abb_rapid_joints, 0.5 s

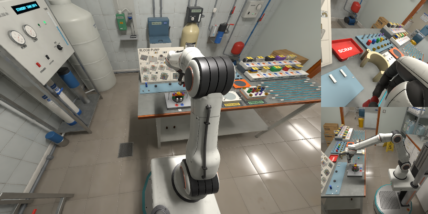R joints 0 24 92 -65 68 76, 700 -132 112, 3 -6 -100, 34 -94 7, 3, tips 25 49 154, 25 83 156, 9 64 90, -14 61 80, -31 59 72. Torso joints 459. Base. Camera 18 148 671, 63 -7 -77, -11 -99 0
MoveAbsJ [-0.1,23.7,92.2,-65.2,67.6,76.0], vmax, fine, tool0;
g_MoveTo 2.7;
Set_thumb [24.6,49.3,153.9];
Set_index [25.5,82.9,156.3];
Set_middle [9.3,63.8,89.5];
Set_ring [-14.1,60.6,79.5];
Set_little [-31.0,59.4,72.3];
Set_torso [459.5];
Set_base [0.0,0.0,0.0];

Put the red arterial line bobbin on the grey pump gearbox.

MoveAbsJ [-7.9,9.4,106.8,-66.9,78.2,80.9], vmax, fine, tool0;
g_MoveTo 0.0;
Set_thumb [25.4,57.2,150.8];
Set_index [26.6,75.9,152.7];
Set_middle [9.3,63.3,89.8];
Set_ring [-14.2,61.6,78.9];
Set_little [-30.2,59.0,72.6];
Set_base [0.1,0.1,0.0];
